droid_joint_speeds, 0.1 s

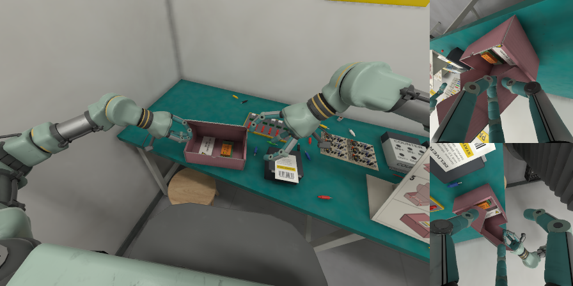R joints 89 48 -81 117 127 -78 -37, 437 -90 1010, 1 56 -83, -60 66 44, 89, tips 0 -53 147, 45 26 147, -45 27 146. L joints 56 61 -60 116 -109 59 115, 502 176 932, 35 -65 -68, 21 76 -62, 9, tips 0 9 146, 10 -6 148, 8 -15 142. Torso joints 344. Base. Head 9 49. Camera 101 11 1375, 64 10 -76, 15 -99 0

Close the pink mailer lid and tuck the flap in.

[0.37, -1.07, -0.19, -1.24, 0.89, -1.19, -0.79, 0.37, 0.000, 0.000, 0.000, 0.000, 0.000, 0.000, 0.000, 0.000, 0.000, 0.00, 0.00, 0.00, 0.01, 0.00, 0.00, 0.01, 0.89, 0.000, 0.000, 0.000, 0.010, -0.001, 0.001, -0.011, 0.010, -0.007, 0.000, 0.000, 0.000, 0.00, 0.00, 0.00]
